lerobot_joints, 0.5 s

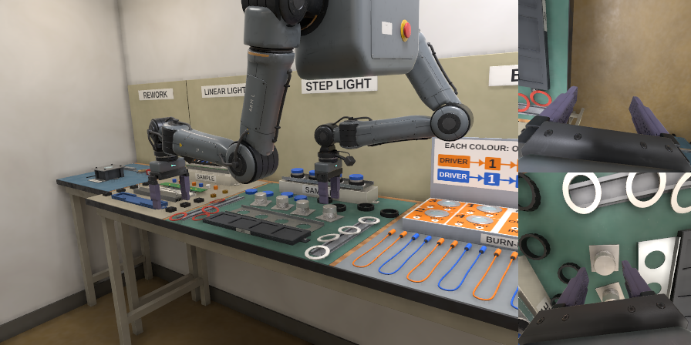R joints -37 5 -6 126 0 -89 7, 219 -222 72, 0 0 -100, 0 100 0, 61. L joints 13 -3 -2 91 -11 -104 13, 500 200 132, 0 0 -100, 0 100 0, 94. Torso joints 569. Base. Camera -465 897 450, 65 -73 -21, -76 -65 -6
{"right_j1.pos": -36.9, "right_j2.pos": 4.6, "right_j3.pos": -6.1, "right_j4.pos": 125.7, "right_j5.pos": 0.2, "right_j6.pos": -88.7, "right_j7.pos": 7.5, "right_grip.pos": 65, "left_j1.pos": 12.5, "left_j2.pos": -3.1, "left_j3.pos": -1.7, "left_j4.pos": 90.9, "left_j5.pos": -11.3, "left_j6.pos": -103.8, "left_j7.pos": 13.2, "left_grip.pos": 100, "t1.pos": 569.5, "forward.pos": 0.0, "left.pos": 0.0, "turn_left.pos": 0.0}

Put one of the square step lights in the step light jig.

{"right_j1.pos": -36.0, "right_j2.pos": 4.5, "right_j3.pos": -6.2, "right_j4.pos": 120.8, "right_j5.pos": 0.2, "right_j6.pos": -84.7, "right_j7.pos": 7.4, "right_grip.pos": 65, "left_j1.pos": 12.5, "left_j2.pos": -3.1, "left_j3.pos": -1.7, "left_j4.pos": 90.9, "left_j5.pos": -11.3, "left_j6.pos": -103.8, "left_j7.pos": 13.3, "left_grip.pos": 100, "t1.pos": 569.5, "forward.pos": 0.0, "left.pos": 0.0, "turn_left.pos": 0.0}
